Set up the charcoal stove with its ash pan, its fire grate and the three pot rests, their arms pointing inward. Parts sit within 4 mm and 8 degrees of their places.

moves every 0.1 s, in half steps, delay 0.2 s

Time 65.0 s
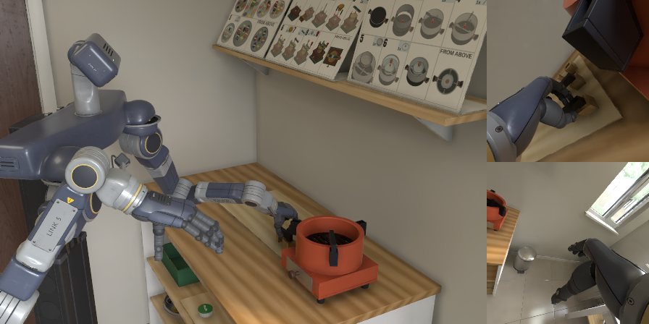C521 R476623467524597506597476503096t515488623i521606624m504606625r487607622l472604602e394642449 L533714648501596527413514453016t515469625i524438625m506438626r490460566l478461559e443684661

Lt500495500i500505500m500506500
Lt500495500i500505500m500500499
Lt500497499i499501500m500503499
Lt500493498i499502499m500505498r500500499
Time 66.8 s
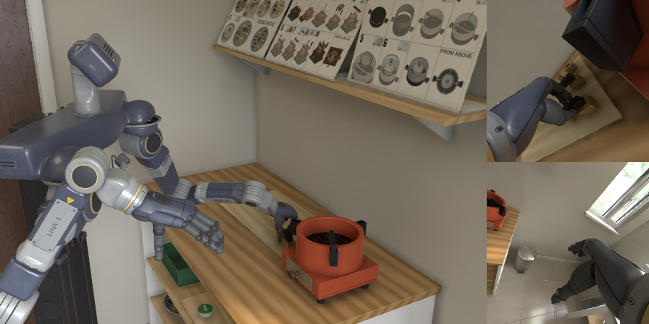C521 R476623467524597506597476503096t515488623i521606624m504606625r487607622l472604602e394642449 L533712648501596526413514453008t515465625i524443626m506443626r490459558l478459552e443684661

L498454500r499499499l500499499
L498450500e524482515
L498450498500508500500
L499454496502518500500
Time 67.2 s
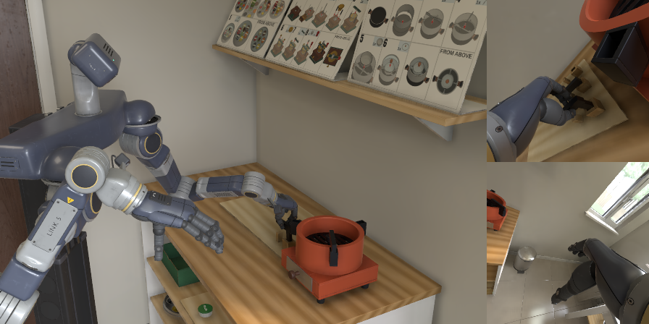C521 R476623467524597506597476503096t515488623i521606624m504606625r487607622l472604602e394642449 L533703647501596526413514453008t516465625i524443626m507443626r490458556l478458551e447681663

L499462494502526500500
L500470492500534500500
L500474492500536500500
L500474490500536500500
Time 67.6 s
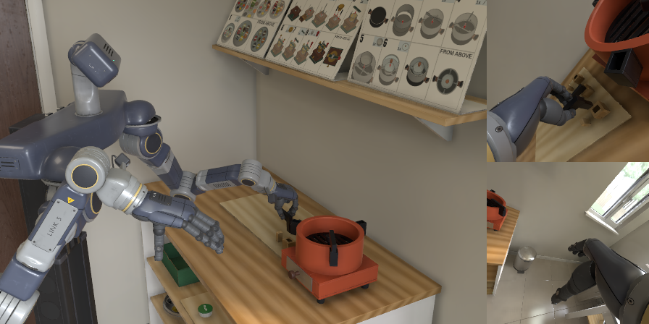C521 R476623467524597506597476503096t515488623i521606624m504606625r487607622l472604602e394642449 L534695646506596527406514470008t516465625i524443626m507443626r490458556l478458551e446679667

L500476490500536500500e487484526
L500476490500536500500
L500476490500538500500
L500476490498536500500
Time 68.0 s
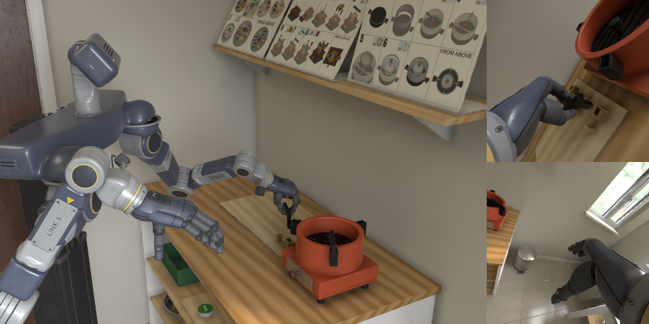C521 R476623467524597506597476503096t515488623i521606624m504606625r487607622l472604602e394641449 L535690643513596525401514498008t516465625i524443626m507443626r490458556l478458551e443676672

L500476490498536500500
L500476490500536500500
L500478490500536500500e497476524
L500480490500536500500e497474524
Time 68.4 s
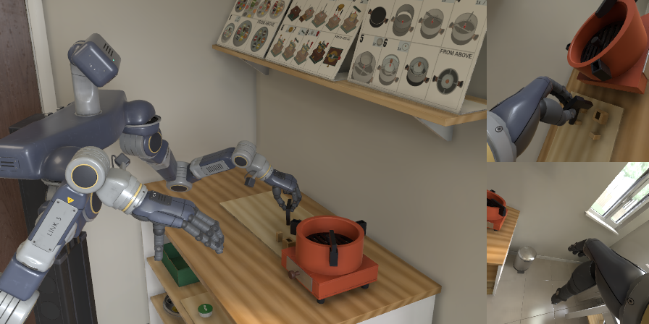C521 R476623467524597506597476503096t515488623i521606624m504606625r487607622l472604602e394642449 L535685640519596520404514526008t516465625i524443626m507443626r490458556l478458551e442672676

L500478490500536500500e500476520
L500478490500536500500e504476519
L500478488498538500500e507478518
L502478488498538498500e509478514
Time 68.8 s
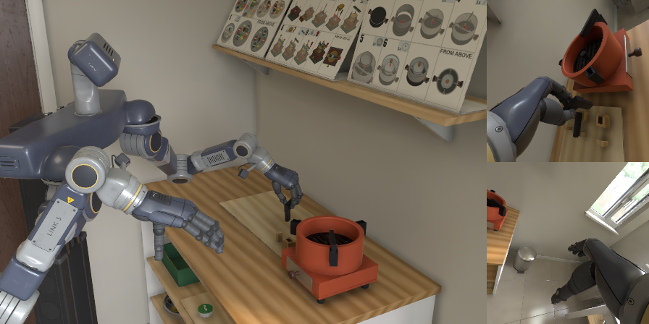C521 R476623467524597506597476503096t515488623i521606624m504606625r487607622l472604602e393642449 L536681638524596514415513551008t516465625i524443626m507443626r490458556l478458551e442667681

L502480488500536498500
L500480488500536500500
L500480488500536500500
L502480488500536500500
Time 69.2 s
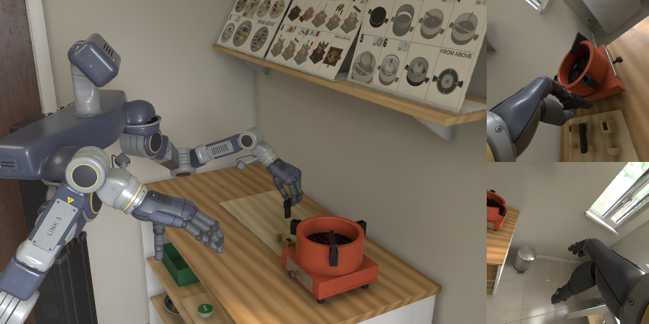C521 R476623467524597506597476503096t515488623i521606624m504606625r487607622l472604602e394642449 L537677635527596507433514573008t516465625i524443626m507443626r490458556l478458551e444662683

L500480488500536500500t499487496r500499499
L500482488500536500500
L503482486500538500500
L503482486500538500500
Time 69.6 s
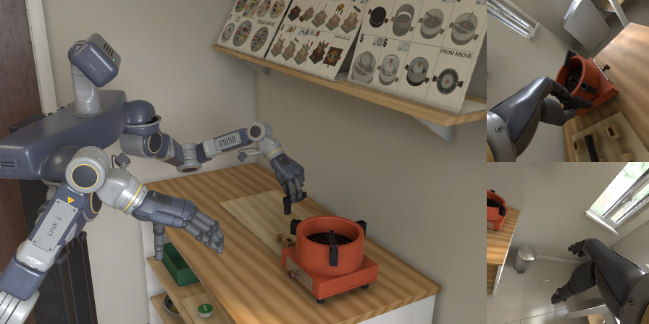C521 R476623467524597506597476503096t515488623i521606624m504606625r487607622l472604602e394642449 L538673631528596499456514589007t515465625i524443626m507443626r490457556l478458551e450658683

L503482486500536500500e534476494
L503482486500536498500e536474495
L503484484500536498500e539476489
L503484484500536500500e542478484
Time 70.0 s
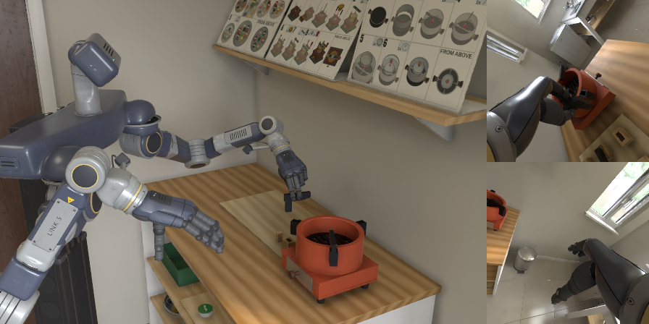C521 R476623467524597506597476503096t515488623i521606624m504606625r487607622l472604602e393642449 L539670628527596491483514598007t515465625i524443626m507443626r490457556l478458551e458653682

L503484484500536500500e542476482
L503486482500536500500e543474480
L504486480500536500500e543472478
L504486480500536500500
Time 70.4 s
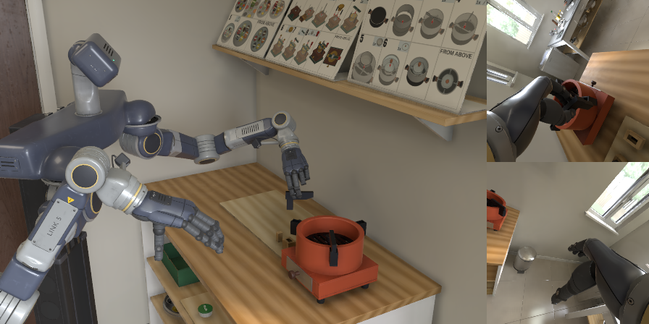C521 R476623467524597506597476503096t515488623i521606624m504606625r487607622l472604602e393642449 L540667624524596484511514598007t515465625i524443626m507443626r490457556l478458551e466648678

L504488478500536500500
L504492478500534500500
L507498477500530500500
L506502479500526500500
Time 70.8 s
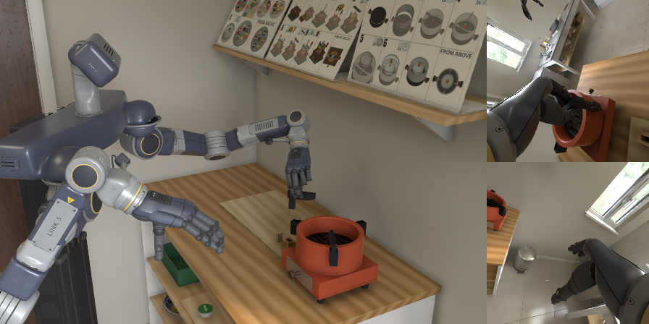C521 R476623467524597506597476503096t515488623i521606624m504606625r487607622l472604602e393642449 L541665619519596478537514592007t515465625i524443626m507443626r490457556l478458551e476643672

L504510478500522498500
L502518480500516498500
L500522488500508500500
L499518496
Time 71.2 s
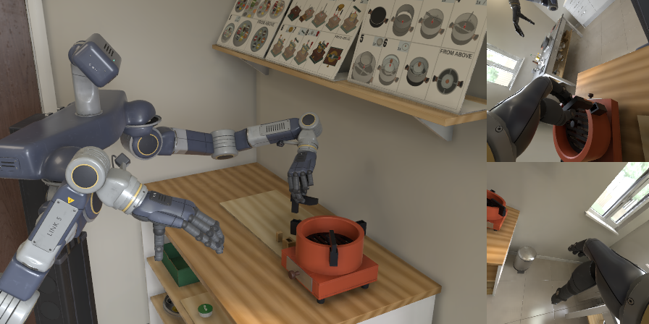C521 R476623467524597506597476503096t515488623i521606624m504606625r487607622l472604602e393642449 L543668614515596475552514584007t515465625i524443626m507443626r490457556l478458551e482641665

L498510500
hold
hold
L498496502500502500500t501487496
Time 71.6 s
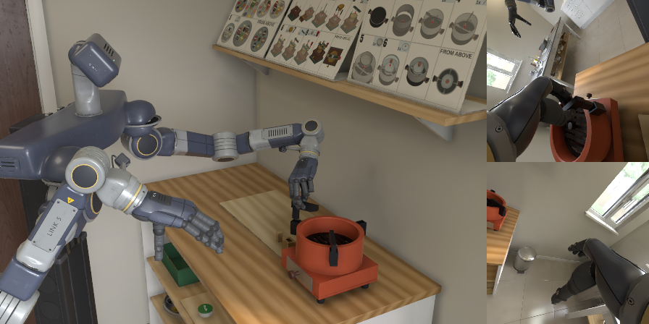C521 R476623467524597506597476503096t515488623i521606624m504606625r487607622l472604602e393642449 L543671613515596475553514584007t515465625i524443626m507443626r490457556l478458551e482642664

hold
hold
hold
L496502497505502497500
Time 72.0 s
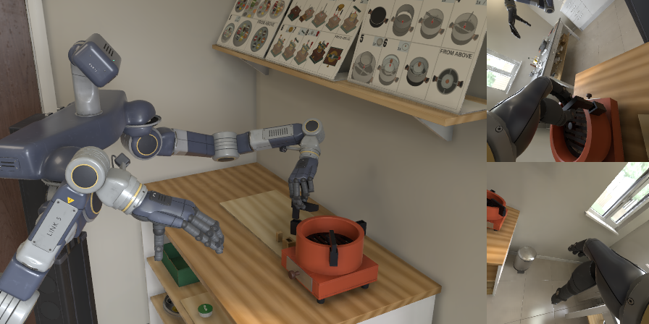C521 R476623467524597506597476503096t515488623i521606624m504606625r487607622l472604602e393642449 L543671613514596475554514583007t515465625i524443626m507443626r490457556l478458551e482642664

L497508493509504494500
L497508493e504492499
L498506498
L498508502502500500500
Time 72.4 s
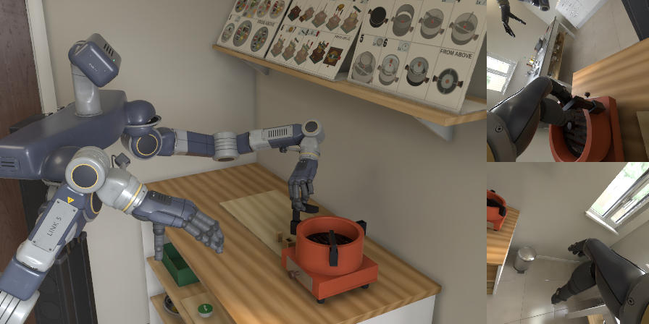C521 R476623467524597506597476503096t515488623i521606624m504606625r487607622l472604602e393642449 L543672612516596478556509583007t515465625i524443626m507443626r490457556l478458551e482641664

L497512504
L498508502
hold
hold
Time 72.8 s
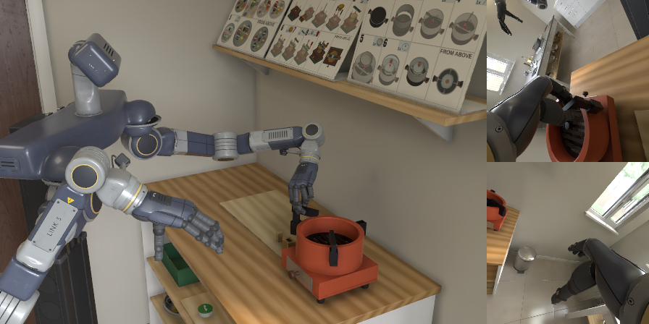C521 R476623467524597506597476503096t515488623i521606624m504606625r487607622l472604602e393642449 L543675612516597479556509583007t515465625i524443626m507443626r490457556l478458551e482642664

hold
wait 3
L498506502498500500500
L495518503
L495526503
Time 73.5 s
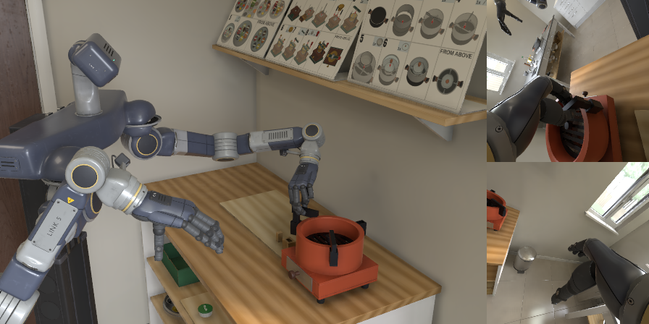C521 R476623467524597506597476503096t515488623i521606624m504606625r487607622l472604602e393642449 L543675612516596479556509583007t515465625i524443626m507443626r490457556l478458551e482642664

L498526502
L498520500
L496512499
hold
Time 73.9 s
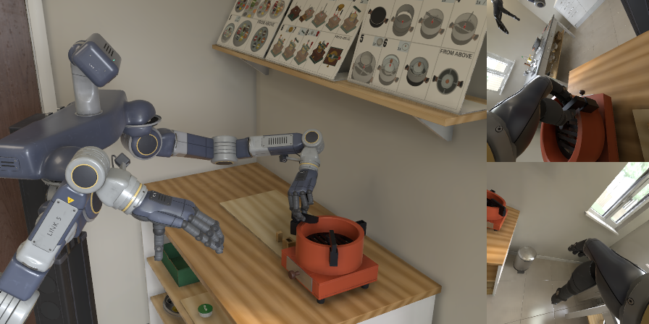C521 R476623467524597506597476503096t515488623i521606624m504606625r487607622l472604602e393642449 L543681612516596478556509583007t515465625i524443626m507443626r490457556l478458551e481645663

L498498502500500498500
hold
hold
hold
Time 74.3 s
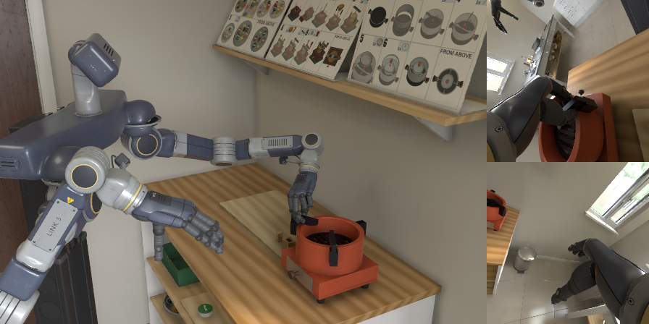C521 R476623467524597506597476503096t515488623i521606624m504606625r487607622l472604602e393642449 L543682612517596479556509583008t515466625i524443626m507443626r490457556l478458551e481646663

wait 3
Lt500493498i500503499m499503498
Lt500499500i500501500m500501500
L498496500t500502500i500498500m500498500
L498492500t500503500i500497500m500497500
L498484502t500504500i500496500m500496500
L498476502t500507500i500492500m500492500r500501502l500501501
L498460502t500509500i500490500m500489500r500502506l501503503
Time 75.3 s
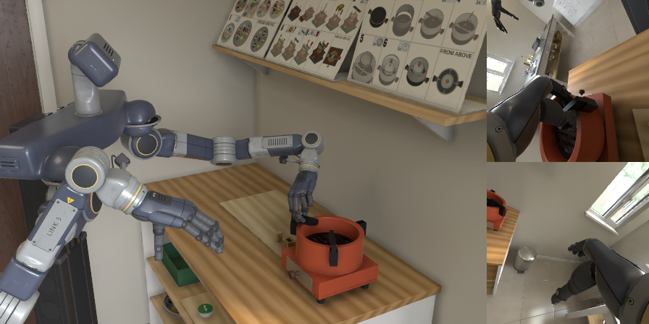C521 R476623467524597506597476503096t515488623i521606624m504606625r487607622l472604602e393642449 L543680612517596479556509583014t515469625i524440626m506440626r490457556l478458551e481645663

L496448499t500507499m500491499r500501504l500502504e510472502
L498464500t500503499m500495499r500502504l501502506
L498488502r500501505
Ll501500504
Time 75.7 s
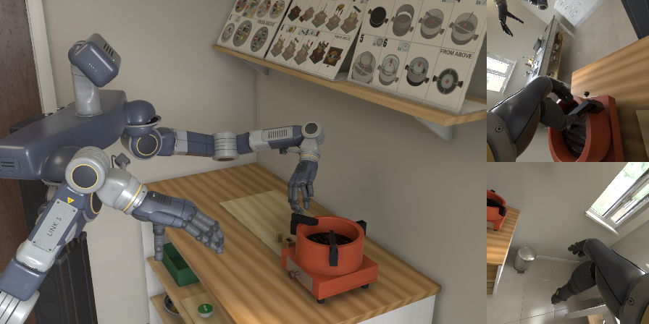C521 R476623467524597506597476503096t515488623i521606624m504606625r487607622l472604602e393642449 L543672612517596479556508583032t515477624i524430626m506430625r490459560l478461555e483641664

Lr500499503
Lr500500501l500500501
Lt500504501i499494501m499504498
Lt499514502i497483502m499517487
Lt499526501i496472500m499526469r500500501
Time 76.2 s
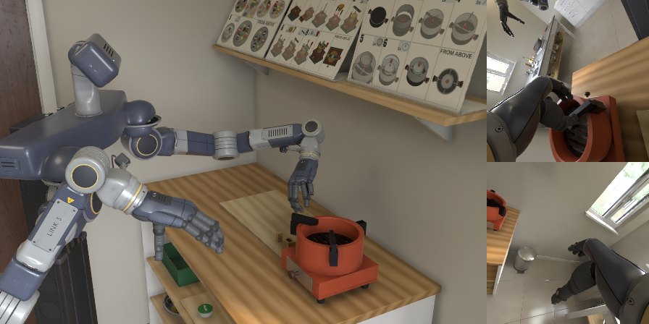C521 R476623467524597506597476503096t515488623i521606624m504606625r487607622l472604602e393642449 L544672612517596479556509583032t515477624i524430626m506429625r490460565l479461559e483641664

Lt500530498i495472497m500523459l501500501
Lt501523497i494481496m501510467
Lm501502479
hold
